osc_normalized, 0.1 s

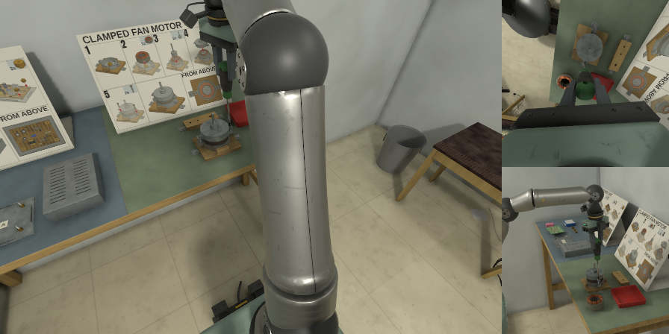R 571 -129 232, 1 0 -100, 93 37 1, 32. Base. Camera 1 112 540, 59 -33 -74, -48 -88 0

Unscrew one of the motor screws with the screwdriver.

[0.000, 0.000, 0.000, -0.001, -0.007, 0.339, 0.56, 0.000, 0.000, 0.000]
